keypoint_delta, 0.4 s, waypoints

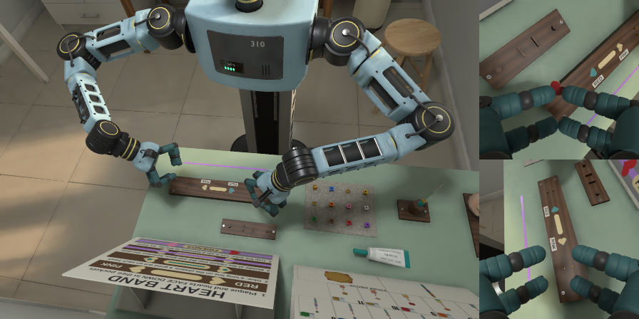R -256 752 412, 70 71 -12, -35 19 -92, 23, tips 19 -20 109, 19 19 109, -19 19 109, -19 -19 109. L -28 783 334, -45 89 7, -61 -36 70, 5, tips 19 10 110, 19 -11 109, -19 -9 108, -19 7 108. Base. Camera 862, -9 86 50, 99 10 0

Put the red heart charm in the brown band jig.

Rt500500500i500500500m500500500r500500500 L503500501464476493465482517t500499499i500502499m500500500r500500500 B500500500
